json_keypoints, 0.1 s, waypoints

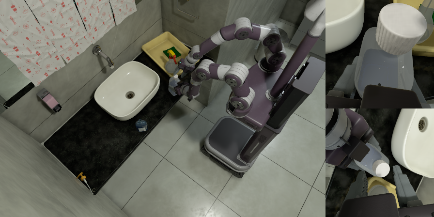R 500 158 229, 37 30 -88, 70 54 48, 46. L 525 174 103, 82 -21 -53, -29 -95 -8, 60. Camera -66 916 1442, 35 -35 -87, -78 -63 -6
{"right": {"points": [456.0, 121.4, 334.4, 477.6, 140.2, 213.4, 523.2, 175.3, 244.7]}, "left": {"points": [426.4, 199.0, 167.0, 513.4, 135.5, 100.5, 536.8, 212.3, 106.5]}}

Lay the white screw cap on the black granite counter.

{"right": {"points": [444.3, 111.7, 326.8, 470.2, 154.7, 213.0, 526.9, 157.1, 245.6]}, "left": {"points": [428.1, 202.0, 170.2, 513.6, 140.4, 102.4, 534.6, 208.7, 104.6]}}
